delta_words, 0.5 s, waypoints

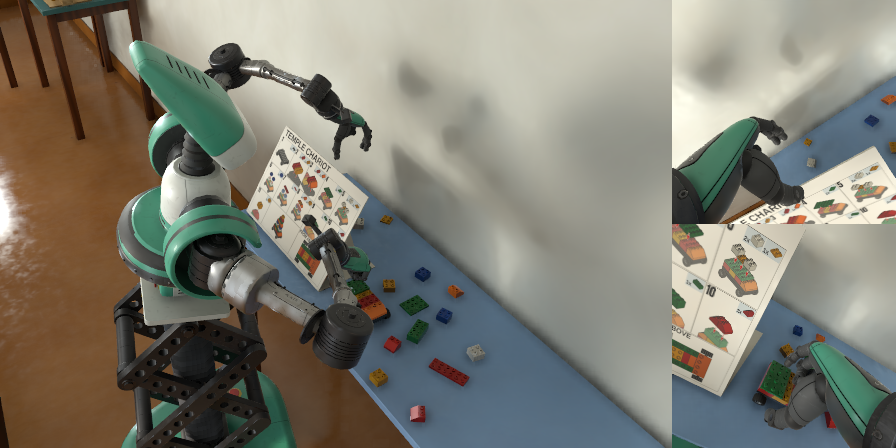R 58 1180 1247, -12 98 14, 84 3 54, 47, tips 15 4 124, 15 90 124, 6 44 74, -10 40 66, -22 39 59. L 64 953 1493, -1 100 0, -82 -1 -57, 73, tips 15 -3 124, 24 -91 125, 7 -91 125, -10 -41 66, -22 -40 59. Base. Camera 1285, 2 63 78, 100 -3 0

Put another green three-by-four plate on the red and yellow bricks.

R right 180 down 56 away 1 tipnear 1 ccw 2 tipright 2 open 1t499500499i500500500m500500500r500500500l500500500 L right 0 close 1t500500500i500500500m500500500r500500500l500500499 B500500500
